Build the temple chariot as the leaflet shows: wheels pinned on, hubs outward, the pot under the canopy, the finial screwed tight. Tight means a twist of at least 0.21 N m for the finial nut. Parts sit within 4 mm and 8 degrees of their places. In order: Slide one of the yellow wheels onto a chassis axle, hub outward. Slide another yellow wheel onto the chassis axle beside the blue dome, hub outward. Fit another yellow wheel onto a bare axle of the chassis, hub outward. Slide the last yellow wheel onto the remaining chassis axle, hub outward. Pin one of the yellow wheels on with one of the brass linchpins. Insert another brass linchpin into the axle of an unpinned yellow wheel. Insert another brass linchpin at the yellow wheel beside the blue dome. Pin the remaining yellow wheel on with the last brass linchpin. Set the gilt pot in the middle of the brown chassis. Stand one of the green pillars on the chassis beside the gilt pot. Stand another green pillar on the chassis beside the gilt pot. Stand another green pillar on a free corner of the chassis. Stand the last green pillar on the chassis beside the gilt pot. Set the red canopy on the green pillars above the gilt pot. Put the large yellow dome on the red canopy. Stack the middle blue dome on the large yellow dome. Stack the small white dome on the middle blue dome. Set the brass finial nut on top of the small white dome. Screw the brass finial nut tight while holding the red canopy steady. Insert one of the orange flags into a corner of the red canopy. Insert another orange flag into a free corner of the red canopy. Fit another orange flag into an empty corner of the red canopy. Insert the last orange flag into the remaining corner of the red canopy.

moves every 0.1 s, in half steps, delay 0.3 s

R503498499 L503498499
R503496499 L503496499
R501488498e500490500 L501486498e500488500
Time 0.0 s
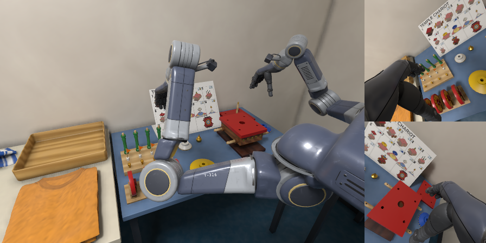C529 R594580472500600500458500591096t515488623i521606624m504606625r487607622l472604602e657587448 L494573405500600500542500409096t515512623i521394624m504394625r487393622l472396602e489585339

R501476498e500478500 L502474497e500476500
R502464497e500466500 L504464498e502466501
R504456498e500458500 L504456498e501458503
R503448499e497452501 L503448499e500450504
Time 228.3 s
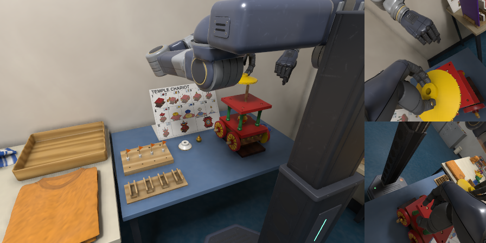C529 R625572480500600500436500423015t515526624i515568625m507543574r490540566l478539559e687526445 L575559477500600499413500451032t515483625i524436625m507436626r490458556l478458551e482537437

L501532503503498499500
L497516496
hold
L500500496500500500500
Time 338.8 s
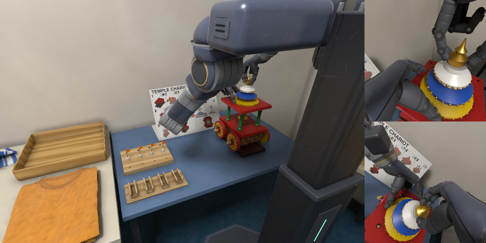C529 R582573485500600500461500592025t515526624i524566625m506565625r490540565l478539559e672519465 L572597491561576479460507409096t516511622i524396625m506394625r490460566l478461560e493585413

Ri498487496l500500498
Rt502523492r500500497l500500498
Rt502524492m500490496l500500498 Lm495501501
Ri497487496r500501497l500501498 Lt497497500
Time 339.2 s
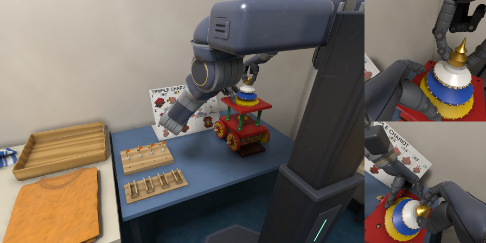C529 R583573485500600500461500592023t515527624i524565625m506564624r490540561l479540555e672519465 L572597491561576480460508409096t516511622i524396625m506394625r490460566l478461560e493586413

R498498499500506500500t502525492i497486496m500489496l500501498 Lt496497501
R498498499500518500500r500501498 Lt497497501
R498498499500528500500t502526491r500501498l500501499 Lm496501501
R498498499500530500500t504528490i498485495m500488495l500501499 L499514497t501497501
R498498499500530500500r500501499 Lt497497500
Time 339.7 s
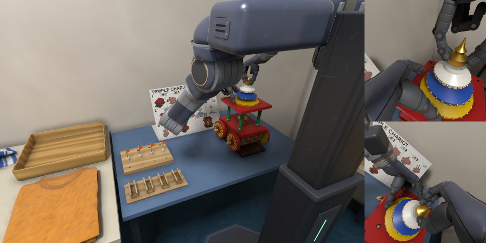C529 R583573485500600500463500593023t515527624i524565625m506564625r490541558l478541552e671519465 L572597491562576480460508409096t516511622i524396625m506394625r490460566l478461560e493586413

R498498499500530500500t507521494i498488496m499490496r500501499e459486525
R496498498498526499500t508523493i497488496m499489496r499502499 Lt501498500
Rt510527491i497486495m499488495 Lt497497500m496501500
Rt511530489i497485495m499487494 Lt499497501
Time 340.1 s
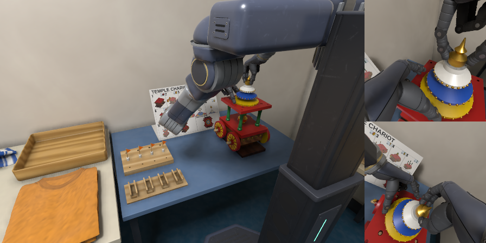C529 R582573485500600501484499599022t511527624i525564625m507564625r490542556l478542551e665517471 L571597491561576480460508409096t516511622i524396625m506394626r490460566l478461560e493586413

R499498497t512529489
Lt497497501
R498498499500506500500t513529489i496484494
R496498498500516500500 Lt501497501
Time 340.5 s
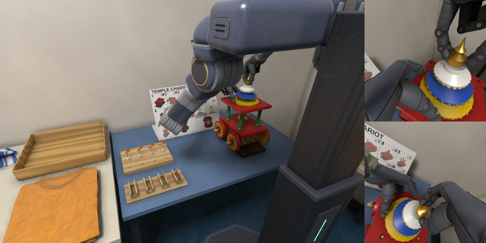C529 R582573485500600500495500600021t510528623i525564625m506564625r489543556l478542551e660516473 L572597491561576480460508409096t516511622i524396625m506394625r490460566l478461560e493586413

R496498498500526500500 Lt498497501
R496498500498528499500 Lt497497501
R496498500498524499500t515529489
Lt499497501
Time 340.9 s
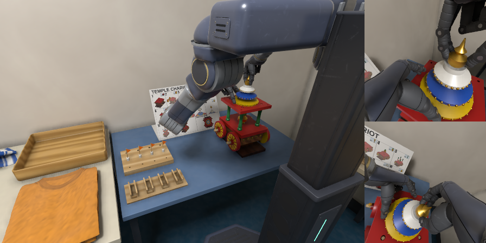C529 R582573485500600500503500600021t509528623i524564625m505564624r489543556l478542551e659516474 L572597491561576479460507409096t516511622i524396625m506394625r490460566l478461560e493585413

Lt497496500
Rt517530488m500487495
Lt499497501
R498498499t510517495i498491497m500493497 Lt502497501
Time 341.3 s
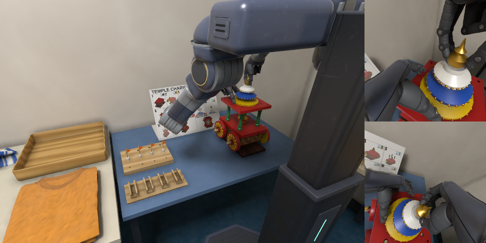C529 R582573485500600500515500599021t508528623i524563625m505564624r489543556l478542551e653516477 L571597491561576479460507409096t515511622i524396625m506394625r490460566l478461560e493585414

R498498499500500500500t501502500i500499500m500499500 Lt498496501
R499498497500492500500t500499500i500501500m500501500
R499498497500482500500t500498500i500503500m500502500e521494488 Lt501497501
R501498498500474500500t501497500i500504500m500503500 Lt498497501
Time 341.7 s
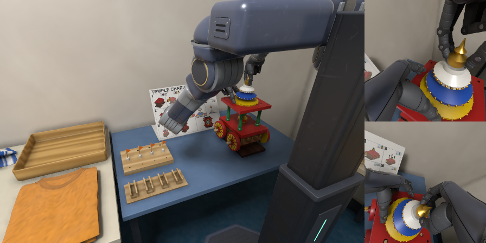C529 R582573485500600500515500599022t509528623i524564625m506564625r489543556l478542551e653516477 L572597491561576479460507409096t516511622i524396625m506394625r490460566l478461560e493585414

R501498498500468500500t502493500i500507500m500507500r500499502l500499501 Lt496497501
R501500498498458499500t505493500m500508500r500498504l501498503
R502502501498440499500t505496500i500504500m501505500r501496505l501498506e572516453
R502500501500442500500i500502500r500499506l500500504 Lt498497500
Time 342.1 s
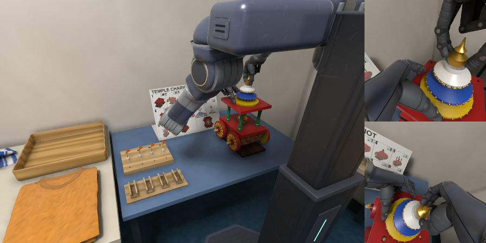C529 R582573485500600501500499600029t508524624i524568625m505568625r489543556l478542551e657515475 L572597491562576480460508409096t517511622i524396625m506393625r490460566l478461560e493586413

R503498499502468501500t502501501r500500503l500500502 Lt496497500
Rr500500502l500500502 Lm496502501
Rr500500502 Lt497497500
Rt501500500
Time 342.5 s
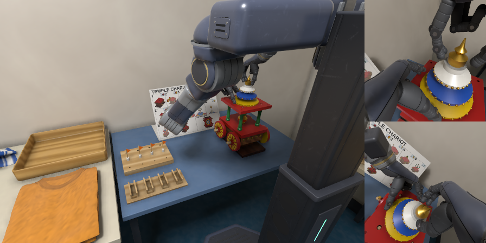C529 R582573485501600500463500593040t513519624i524573625m506574625r490540562l478540556e670518467 L572597491561576480460508408096t516511622i524396625m506393625r490460566l478461560e493586413

Rt501500500r500500502l501500501 Lt498497500
Rr500500502l501500501 Lt496497501
R500502500
R500502500l500499501
hold
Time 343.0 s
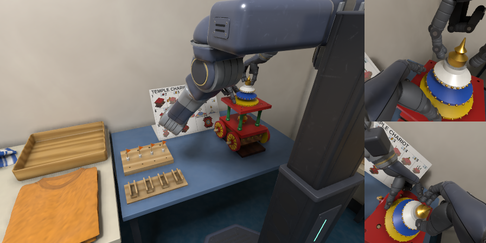C529 R582573485500600501461500592039t515520624i524573625m506574625r490540565l478540558e671519465 L572597491562576480461508408096t517511622i524396625m506393625r490460566l478461560e493586413

Lt501497500
Lt496497500
Rt500504500i500497500m500497500 Lt498497500
Rt500505500i500496500m500495500 Lt496497501
Rt500505500i500496500
Rt500505500i500496500m500495500
Rt500500499i500496500m500495500 Lt500497500m496502501
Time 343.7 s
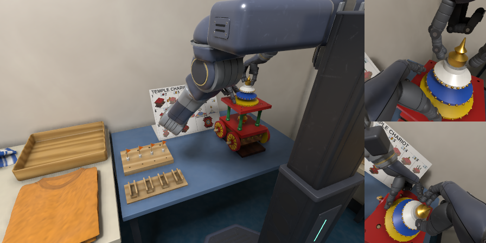C529 R582573485500600500461500592038t515520625i524573625m506573625r490540566l478539559e671519465 L572597491562576480460508408096t517511622i524396625m506393625r490460566l478461560e493586413

Rt500499500i500496500m500495500 Lt496497500
Rt500499500i500496500m500495500 Lt497497500
Ri500496500m500501500 Lt498497501
Rt500505499i499499500m500498499 Lt498497501
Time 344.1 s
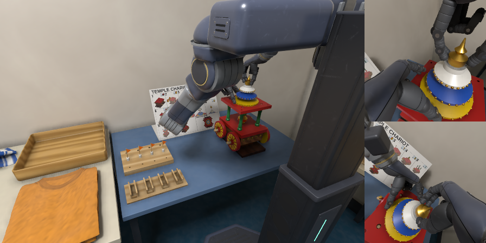C529 R582573485500600500461500592028t515524625i524567625m506567625r490540566l478539559e671519465 L572597491562576480461508408096t517511622i524396625m506393625r490460566l478461560e493586413

Rt501517496i499494498m499492497r500500498l501500498
Rt502523493i498491496m499488495r500500497
Rt502521494i499490497l501501497 Lt496497501m495503501
Rt502521494i499490497m500488495r500500497 Lt498497501
Rm500488496r500500497l501500498
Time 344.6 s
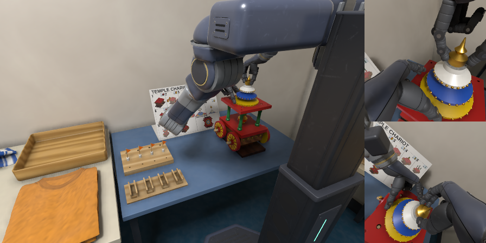C529 R582573485500600500461500592025t515525624i524565625m506565625r490540565l479539558e671519465 L572597491562576480461508408096t517511622i524396625m507393625r490460566l478461560e493586413

Rt502521494i498490497l500500498 Lt501497500
Rt502522493i498490497r500500497l500500498 Lt497497500
Lt496497500
Rt502524493i498489497m500487495r500501497l500501498
Rl500501498
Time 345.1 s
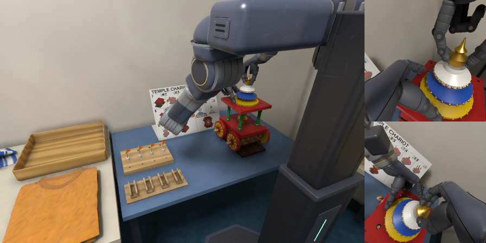C529 R582573485500600501461500592023t515526624i524564625m506564625r490540561l479539555e671519465 L572597491562576480460508409096t517511622i524396625m506394625r490460566l478461560e493586413

R501498498500512500500t502525492m499487494r500501498l500501498
R501500498500524500500i498488496r500501498
R501500498500530500500t503526492m499485494l500501499 Lt498497500m496503500
R501498498498532499500t505529490i497486495m500484493r499501499e465484525 Lt496497500
R500498500498530499500r499502499
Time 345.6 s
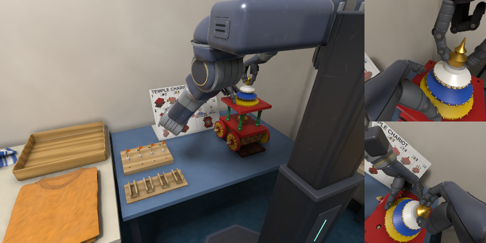C529 R582573485500600501465499594023t515526624i524564625m507564625r490541558l478541552e670519466 L572597491562576480461508408096t517511622i524396625m506394625r490460566l478461560e493586413

R501498498500530500500t508529490 Lt496496501
R501498498500520500500
Lt496496501
Rt510529489i498485495 Lm496503501
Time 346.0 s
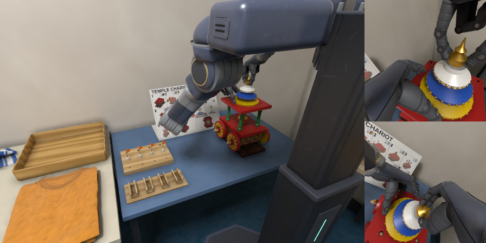C529 R582573485500600500486500599022t511527624i524564625m507564625r490542556l478542551e663517471 L572597491562576480460508409096t517512621i524396625m506393625r490460566l478461560e493586413

Lt500497501
Lt496496501m496503502
Lt501497501
R496498498500506500500t511529489 Lt500497501
R496498498500516500500 Lt496496501
R496500498500526500500 Lt497497501
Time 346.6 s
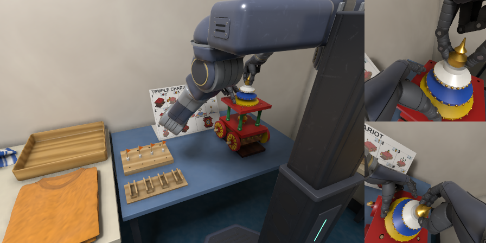C529 R582573485500600500495500600021t511527624i524564625m507563625r490543556l478542551e661516473 L572597491561576480460508409096t517511622i524396625m506394625r490460566l478461560e493586413

R496500498498530499500
R496498498498524499500t514529489e466492515 Lt496496500
Lt499496500
Lt497496501m495502500
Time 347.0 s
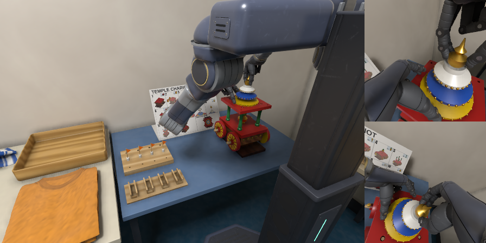C529 R582574485500600501505499600021t510528624i525563625m507563625r490543556l478542551e657516475 L572597491561576480460508409096t516511622i524396625m506394626r490460566l478461560e493586413

Rt516529489i496485494 Lt502496501
Lt497496501
Rt517529489
Rt509515496i499492498m499492497 Lt501496501
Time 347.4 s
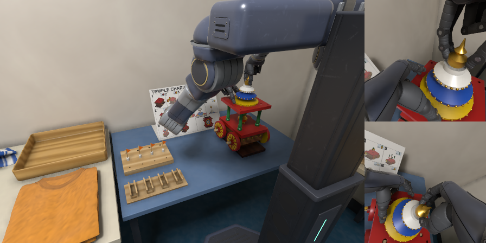C529 R582573485500600500515500599021t509528623i525563625m507563625r490543556l478542551e653515477 L572597491561576479460508409096t516512621i524396625m506394626r490460566l478461560e493585413

R498498499500500500500t499500500i501500500m500500501 Lt497496501
R500500500500494500500t500499500i501501500m500502500 Lt498496501
R501500498500486500500t500498500i500503500m500503500 Lt497496501
R501500498500478500500t501497500i500504500m500503499
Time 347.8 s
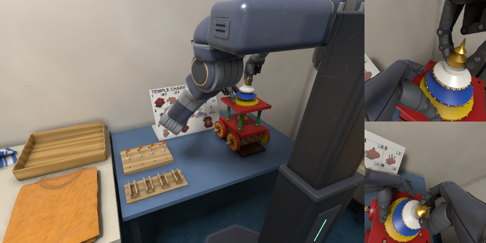C529 R582573485500600500515500599021t510527624i524564625m507563625r490543556l478542551e653515477 L572597491561576479460508409096t515512621i524396625m506394625r490460566l478461560e493586413

R501498498500472500500t502493500i500508500m500508500r500499502l500499501 Lt499497501
R501498498500468500500t504494500i500507500m500508500r501496503l500500503 L501512498496498503500t498497501m496502501
R502500501500468500500t504497500i499505500r500499505l500499504e544506475 L501512498496496503500t498497501
R502500501500468500500t504500500m499502500r500499503l501497504 L501512498496496503500t497497501
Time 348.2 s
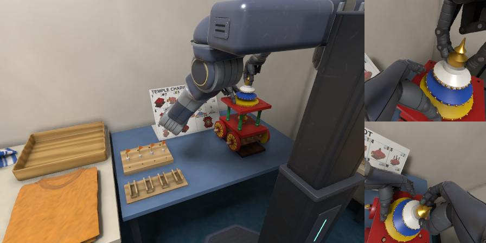C529 R582573485500600501504499600027t509524624i524567625m507567625r490543556l478542551e657516475 L572597491562576480460508409096t516511622i524396625m506393625r490460566l478461560e493586413

R503500499499468502500r500501505l501498505 Lt501497501
R503500499499470502500 L502514496497498501500t496496500
R502500501500476500500t501500501r500501503 Lt499497500
R500500500500484500500r500500502l500500502e516500486 L501514498496498503500t497496500
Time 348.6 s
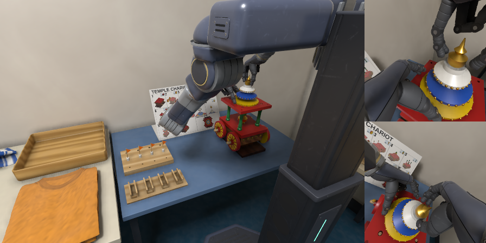C529 R582573485501600501480500598040t513519624i524574625m507574625r490541560l478540555e665517470 L572597491562576481462508408096t516511622i524396625m506394625r490460566l478461560e493586413

R498500499500492500500 Lt501497501
Lt497496501
Rr500499501 Lt498496501
Lt496496501
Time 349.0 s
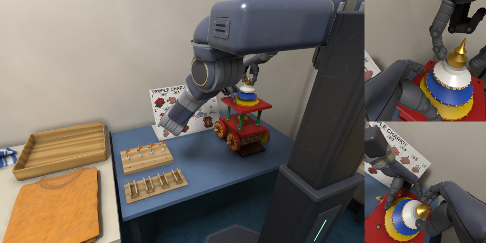C529 R583573485500600500462500593040t515520624i524574625m506574625r490541564l478539559e672519465 L572597491562576481463508407096t516512621i524396625m506394625r490460566l478461560e493586412

Rt500506500i500496500m500495500 Lt497496501
Lt499496501
Rt500506500i500496500m500495500 Lt497496501
Rt500505500i500496500m500495500 Lt498496501
Rt500500499i500496500m500495500 Lt501497501
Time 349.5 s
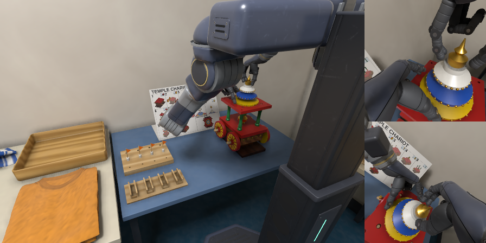C529 R582573485500600500461500592038t515521625i524573625m506573625r490540566l478539560e672519465 L572597491562576482463508407096t515512622i524396625m506394625r490460566l478461560e493586412

Ri500496500m500495500 Lt498496501
Rt500503499i500499500m500499499 Lt496496501
R501500498t501516497i499496499m500495498r500500499l501500498 Lt497496501
Rt502527492i499491497m500490496r500500497 Lt499496501
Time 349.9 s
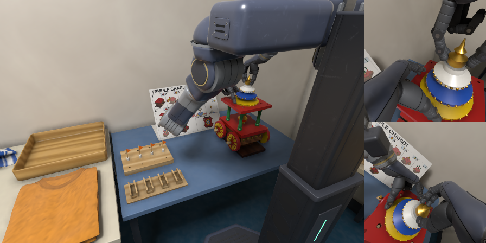C529 R582573485500600500461500592027t515525625i524568625m506567626r490540566l478539560e672519465 L572597491562576482463508407096t516512622i524396625m506394625r490460566l478461560e493586412

Rt503533488i498486495m499486494l501500497 Lt497496501m496501500
Rt503531488i498485495m499485493r500500497 Lt498496501
Rr500500497l501500497 Lt496496501
Rr500500497 Lt497496501
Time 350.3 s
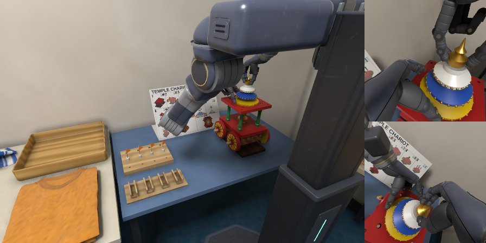C529 R583573485500600500461500592024t515528624i524567625m506566625r490540564l479539558e672519465 L572597491562576482463508407096t516511622i524396625m506394625r490460566l478461560e493586413

R500498500r500500497l501501498 Lt499497501
Rm501486494r500500497l500500498 Lt497496500m496502501
hold
R500498500500508500500r500501498l500500498
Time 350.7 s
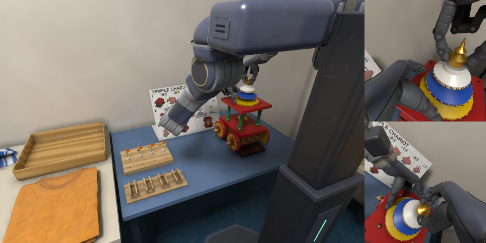C529 R583574485500600500461500592022t515529624i524566625m505565625r490540561l479539555e672519465 L572597491562576481463508407096t516511622i524396625m506393625r490460566l478461560e493586413

R498498499500520500500 L500514496t498496501
R496498498500526500500 Lt496496501
R496498498500530500500r499501499l500501499 Lt497496501
R498498499500532500500 Lt501497501
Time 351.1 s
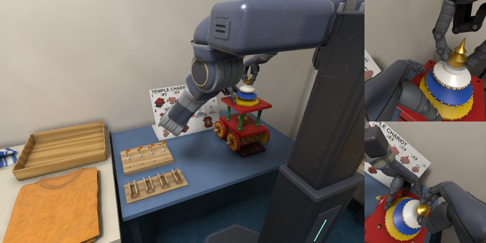C529 R583573485500600500465500594023t515529624i524566625m506565625r491540558l479539553e671519465 L572597491562576482463508407096t516512621i524396625m506393625r490460566l478461560e493586413

R498498499500530500500t508530489m499485494l500501499 Lt497497501m496503501
R498498499500524500500t510529489r500501499l500501499e471488519 Lt498497501
Lt496497501
Rt512529489r500501499
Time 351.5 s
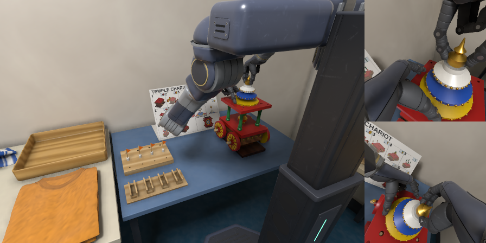C529 R582573485500600500487500599022t510529624i524566625m507566625r490541557l479540552e664518471 L572597491562576482463508407096t516511622i524396625m506393625r490460566l478461560e493586412

Lt499497501
Lt497496500
R496498498500506500500t513530488i497486495r500501500 Lt499497501
R496498498500518500500 Lt497496501m496503502
R496498500500526500500 Lt499496501
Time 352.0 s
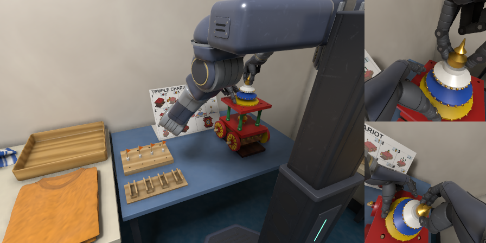C529 R582574485500600500495500600021t510529624i524565625m507565625r490542556l478541551e661516473 L572597491562576481463507407096t515511622i524396625m506393625r490460566l478461560e493586412

R496498500500528500500t514530488 Lt502496501
R496498500498522499500 Lt498496501
R496498498498512499500t516530488 Lt498496501m496503500
R496498498500504500500 L502514496t497496501
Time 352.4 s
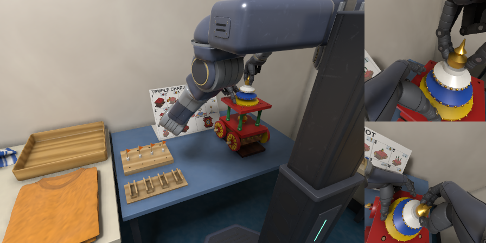C529 R582574485500600500503500600021t510529624i523565625m507565625r490543556l478541551e657516475 L572597491562576481463507407096t515512622i524396625m506394626r490460566l478461560e493586413

Rt518530488 Lm496502500
Lt499496501
R498500499500500500500 Lt500496501
Rt519531487 Lt498495501m496502500
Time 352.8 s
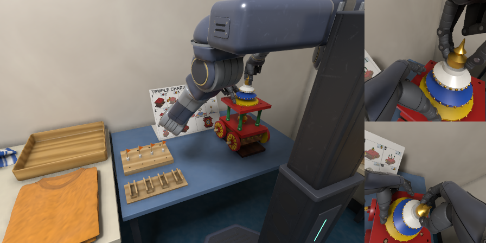C529 R582573485500600500515500599021t509529623i523565624m507565625r490543556l478541551e653516477 L572597491562576481463507408096t515512622i524396625m506394626r490460566l478461560e493586413

hold
hold
Rt512519494i499491498m499492497 Lt499496501
R496498500498498499500t502503500i500498500m500499500 Lt500496502
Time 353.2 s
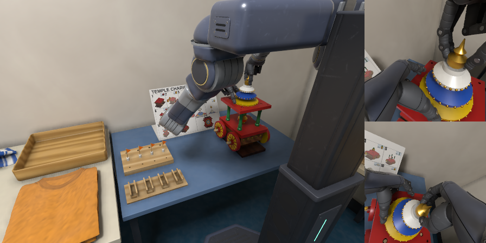C529 R582574485500600501515499599021t510529624i523565624m507564625r490543556l478541551e653516477 L572597491562576481463507408096t515512621i524396625m506394625r490460566l478461560e493586413

R497498501498488499500t499499500i500501500m500501500 Lt503496502
R497500501500478500500t500498500i499502500m500503500 Lt498495501
R499500497500470500500t501497500i499504500m500504500 Lm496502501
R499498497500462500500t502494500i500507500m500506500r500499501l500499501 Lt501496501
